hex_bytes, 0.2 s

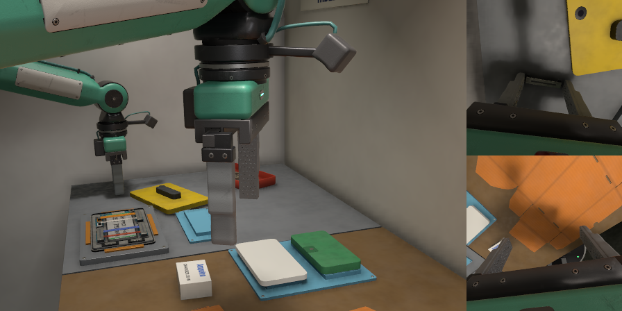R 0 159 444, 0 100 0, -21 0 -98, 110. L -281 337 1107, 1 100 0, 28 0 -96, 62. Base. Camera 353, -1 24 97, 100 3 0

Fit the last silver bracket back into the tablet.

8008008008008008000007F58007FF8037F681CA2A800800800
